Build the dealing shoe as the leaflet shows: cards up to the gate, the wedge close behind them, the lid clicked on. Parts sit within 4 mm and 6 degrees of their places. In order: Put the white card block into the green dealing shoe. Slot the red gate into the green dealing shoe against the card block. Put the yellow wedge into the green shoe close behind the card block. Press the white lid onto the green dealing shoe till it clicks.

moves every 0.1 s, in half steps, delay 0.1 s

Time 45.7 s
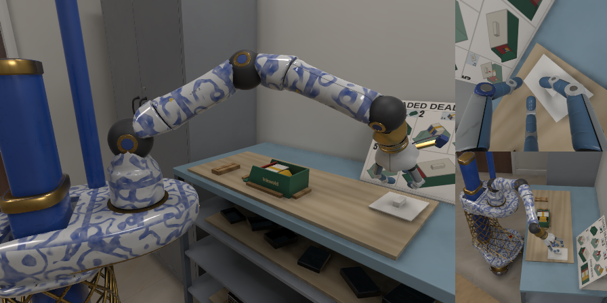C516 R618571421553572545447570451034t500475646i521512646m478513646e516500428

R498524502506504498500
hold
hold
hold
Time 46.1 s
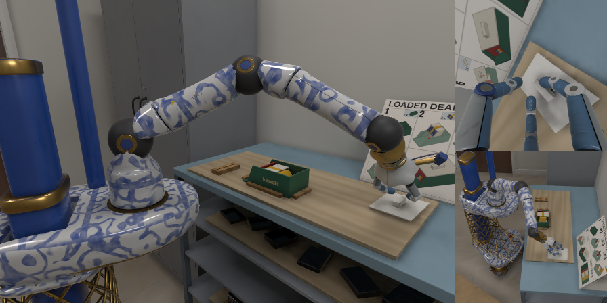C516 R618575421555570546447572455034t500475646i521512646m478513646e517501428

hold
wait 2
R500512498
R498522498e506514502
R498528498502502500500
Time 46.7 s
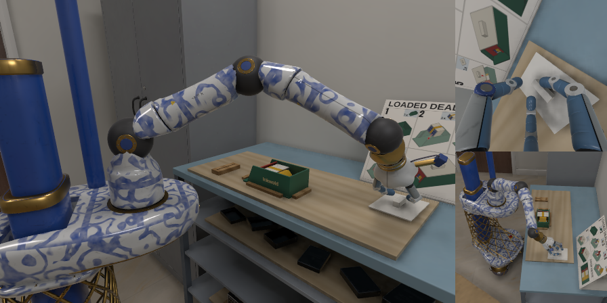C516 R618578421555570546446572456034t500475646i521512646m478513646e517503428

R498524498
R498514498
R498506500500500498500
hold
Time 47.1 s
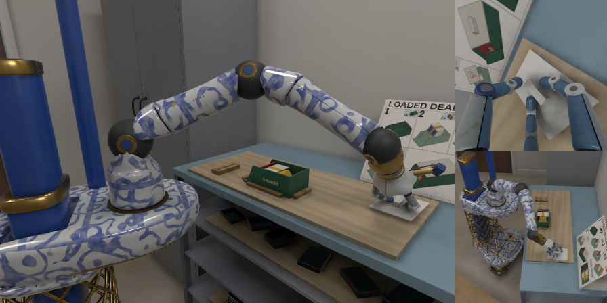C516 R617581421556569547447573457033t500475646i522512646m479512646e518504427

Rm500500501
hold
Ri500501501
Ri490495501m501500500
Ri490496501m510495501
Ri490496501
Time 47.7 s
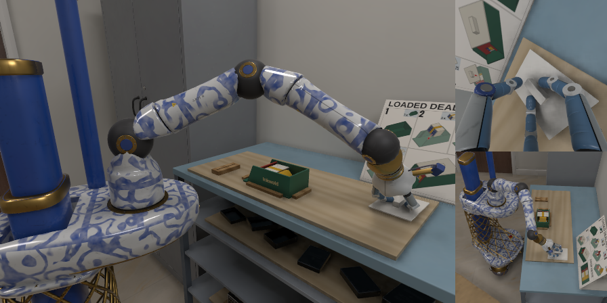C516 R617581421556569547447573457027t500475646i516509648m481511647e518504427

Ri488494498
Ri488493497
Ri486492495
Ri488495495m506499498
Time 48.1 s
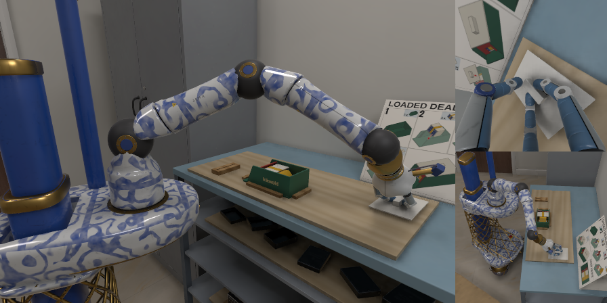C516 R617582421556569547447573457020t500475646i511504649m483507649e518504427

Ri490497496m508500498
Ri491499497
hold
hold
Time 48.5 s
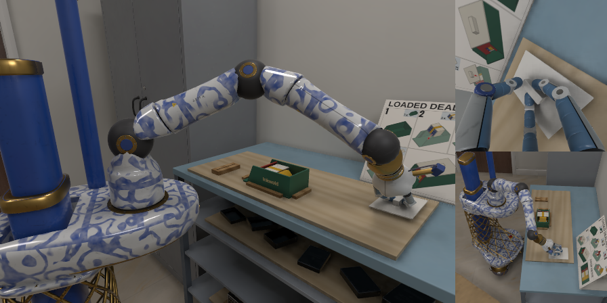C516 R617582421556569547447573457020t500475646i510504649m483507649e518504427

R500490500
R500482500
R500474500498496502500
R500462500498492502500
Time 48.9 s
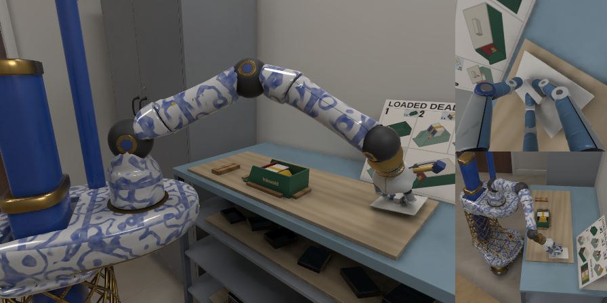C516 R617578421555569547447572455020t500475646i510504649m483508650e517503427

R500436500496486502500
R496418502494480503500
R483422509492472505500
R471438516490468505500
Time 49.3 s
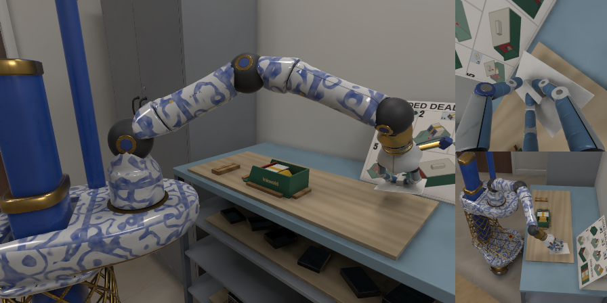C516 R615563422546573551453568445020t500475646i510504649m483508650e516499425

R456460522490466503500e491482507
R448478528492464503500e491484513
R443492531494464503500e491484513
R441500529496464504500
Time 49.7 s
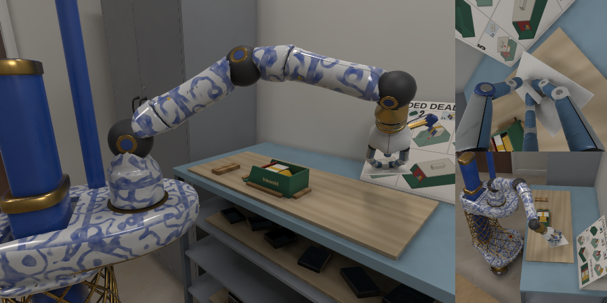C516 R604558427531578555468563429020t500475646i510504649m483508650e513495428

R439500531496464504500
R439500533496464506500
R441498531498464506500
R439500531500462504500
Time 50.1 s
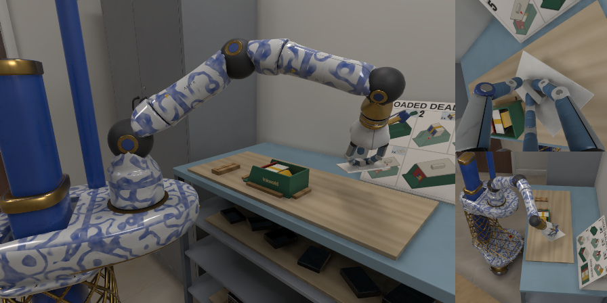C516 R591558434514580559486560421020t500475646i510504649m483508650e510491431

R439500531500462502500
R439502533502462504500
R439500533504462504500
R439500531504464504500
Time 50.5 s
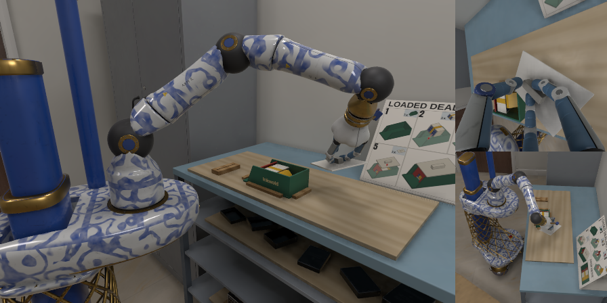C516 R577558441496580561507561421020t500475646i510504649m483508650e507487433

R439500533504464502500e490490519
R439500535506462502500e490492521
R439502533508464505500
R441502531508464505500
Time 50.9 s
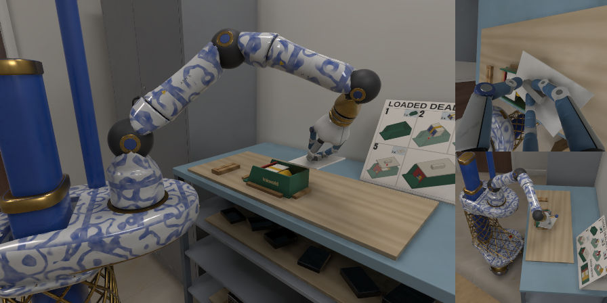C516 R564558448479577560527564428020t500475646i510504649m483508650e505485437

R441502531510464503500
R441502533512464503500
R441504531512466505500
R447508530512468505500
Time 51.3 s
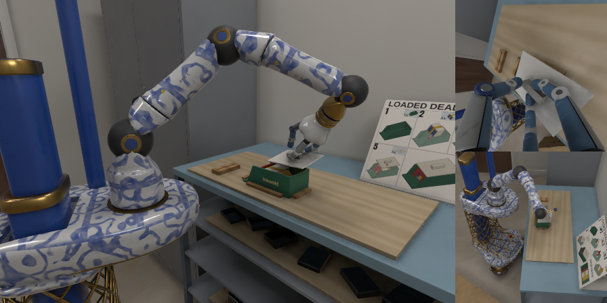C516 R551558454462572558542569442020t500475646i510504649m483508650e502483440

R466514519510476503500
R483520509506486502500
R494514503
hold
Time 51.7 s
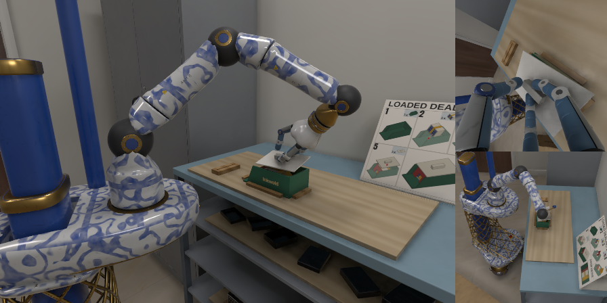C516 R546561457454569556548572450020t500475646i510504649m483508650e503484441

hold
hold
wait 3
R500496500498502502500
R502492498496504506500
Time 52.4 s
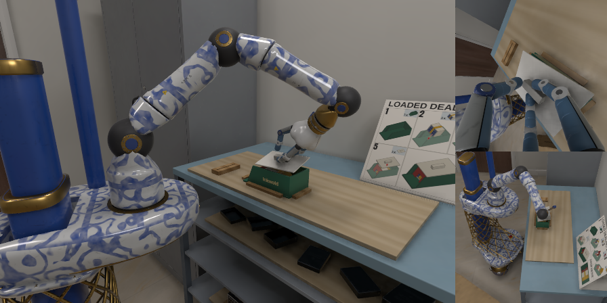C516 R545561457454569556547572449020t500475646i510504649m483508650e503484441

R502498498493508513500
R502506498489512517500
R502506498491512515500
R500504500493508511500
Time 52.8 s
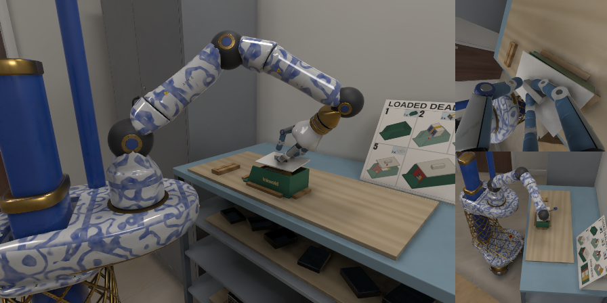C516 R546561457451567555535573442020t500475646i510504649m483508650e505486441

hold
hold
hold
hold
hold
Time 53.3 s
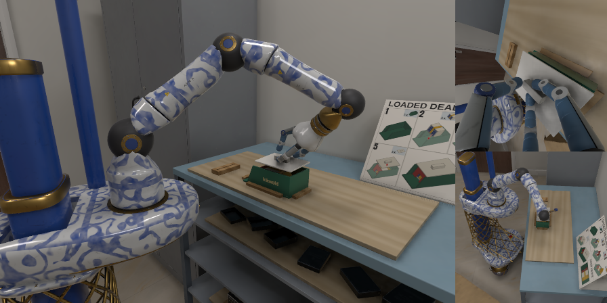C516 R546562457450567555533573440020t500475646i510504649m483508650e505487442

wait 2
R500506498
R500514498
R500516500
R498512500
R496506498
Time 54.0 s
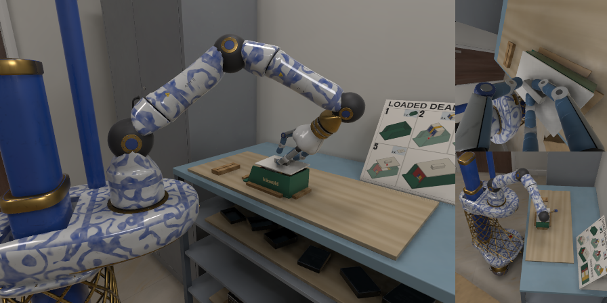C516 R546565457450567555533573440020t500475646i510504649m483508650e506488442

R496502498498500500500
R500504498496500504500
R502506500494500505500
R502510500496500506500
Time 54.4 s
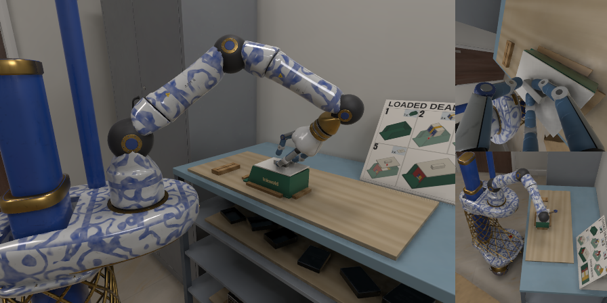C516 R546566457449567553531572439020t500475646i510503649m483508650e507489442

R500512500
R500518502
R500522502i492503498m508502498
R498524502i494506499m508505499e505510508
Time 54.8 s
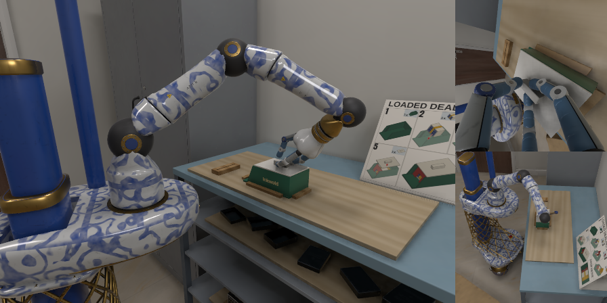C516 R546568456448567552530572438019t500475646i508497647m482502648e508491442

R498524504i493507499m510506499e503510510
R496522506
R496520506
R496520506
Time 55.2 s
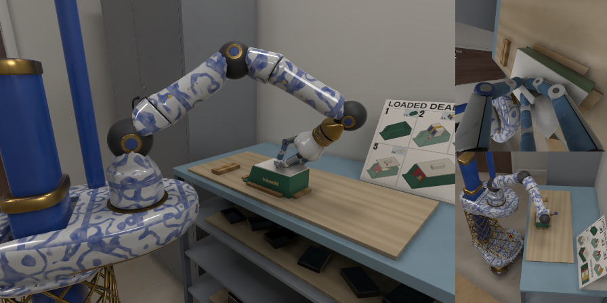C516 R546569456448567553530572438021t500474646i508492645m481497647e509492443

R495518508
R495508508
R495498508
R496490506
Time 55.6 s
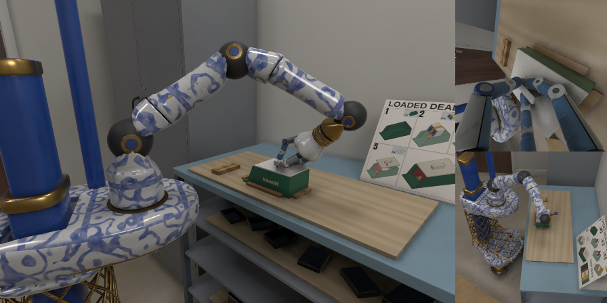C516 R546568456447567552530572438019t500475646i508495646m482500648e509492443

R496488504i492507499m510506499
R498488504i490502497m510501498
R500490502i489498495m509497497
R500492500
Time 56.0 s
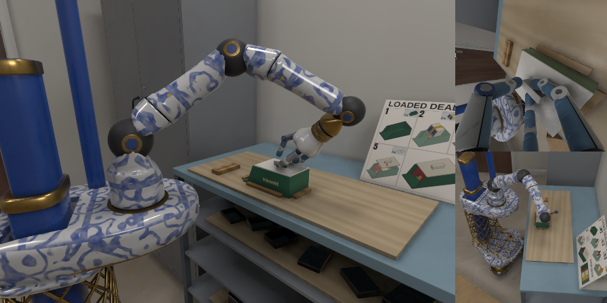C516 R546566457448567552530572437020t500475646i510503649m483508650e507490443

hold
hold
R500496500
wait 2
Ri509505500m494503500
Rm491505500
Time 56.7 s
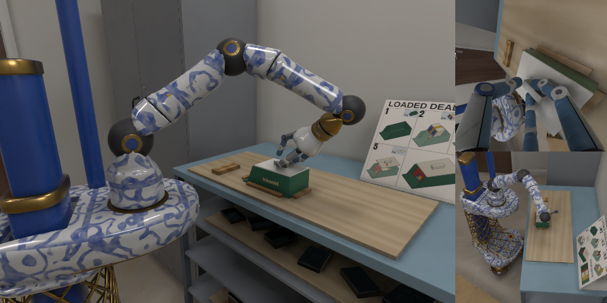C516 R546566457448567552530572438021t500475646i510503648m482509650e507490443

Ri509506499m489506500
Ri510507500m496503499
Ri507506499m501501498
Ri507507500m504499498
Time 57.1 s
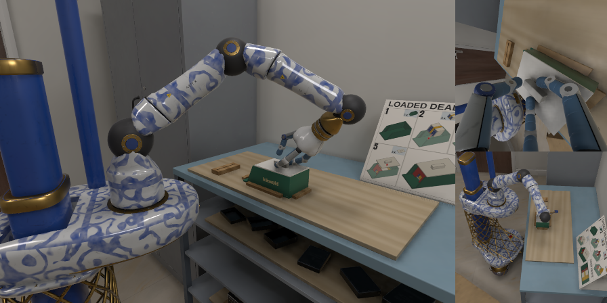C516 R546565457448567552530572438034t500475646i520509647m475513649e507490443

R500502500i508510500
Ri510512501
Ri511514503
Ri510515505
Ri506514504
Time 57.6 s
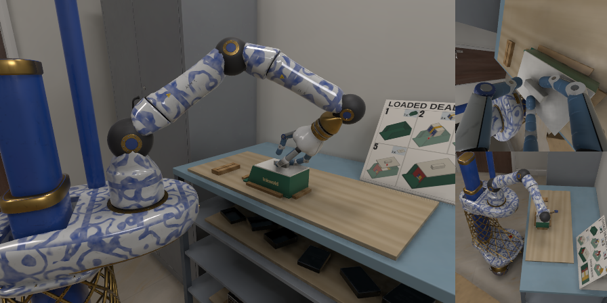C516 R546565457448567552530572438035t500475646i522511645m477512648e507490443

Ri503513504
R502502500i501513504
R506490495i501512504
R509474487i502513504
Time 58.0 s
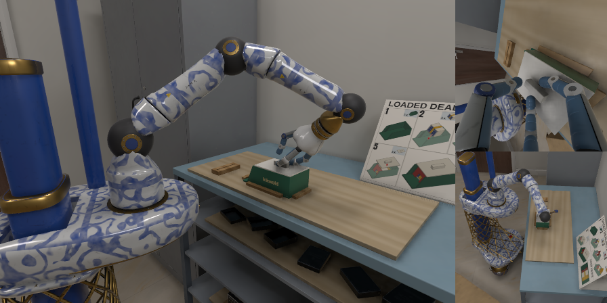C516 R546564457448567552531572438035t500475646i521515649m477512648e507489442

R510448473i504508502e494484471
R507426462i502496499m500500499e488470453
R500416454i500491497e482466446
R496418454i499492497m500501499e480470448
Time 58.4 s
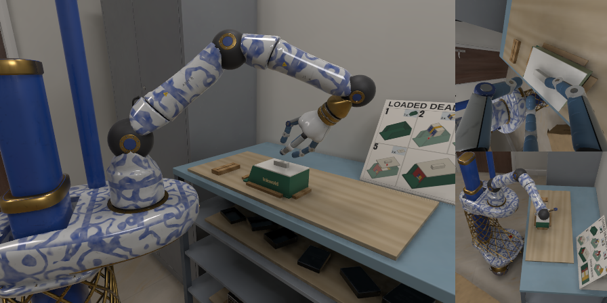C516 R547547448448568552530572437037t500475646i523516648m477512647e504484434

R495438463i499495498e485480463
R498460476
R499480490i500499499
hold
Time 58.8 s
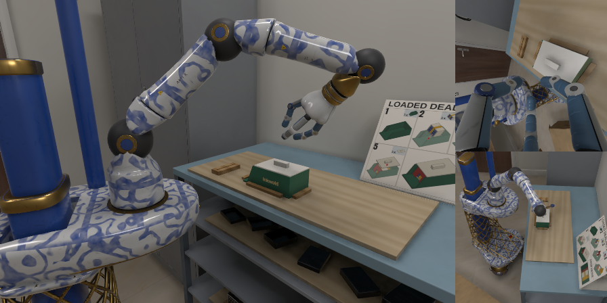C516 R547539443448568552530572437036t500475646i523513647m477513647e502481429

hold
hold
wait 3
R500502502
hold
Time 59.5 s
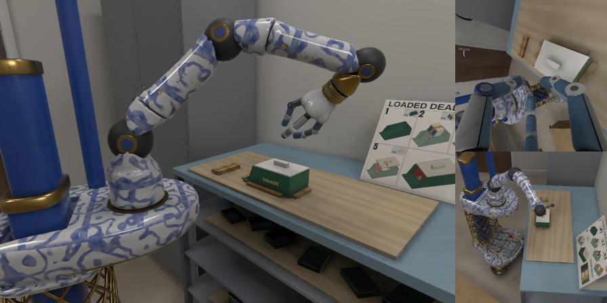C516 R547539443448567552530572437036t500475646i523513646m477513647e502481429

R500500500
hold
hold
hold
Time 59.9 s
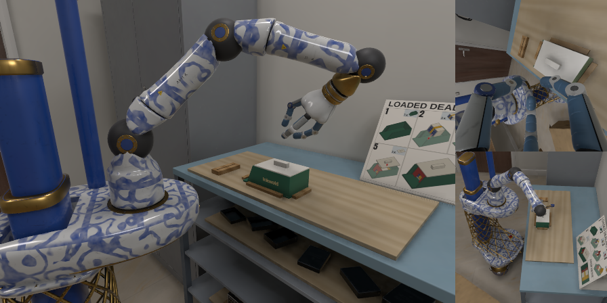C516 R547540443448567552530572437036t500475646i523513646m477513647e502481429

hold
hold
hold
hold
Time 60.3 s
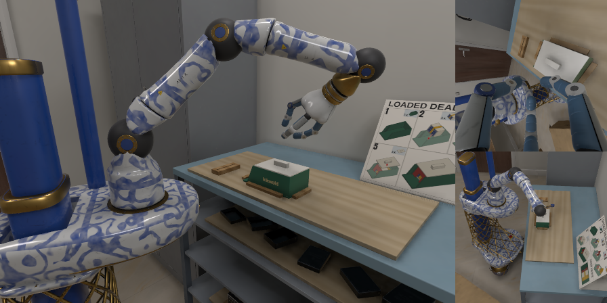C516 R547540443448567552530572437036t500475646i523513646m477513647e502481429

done
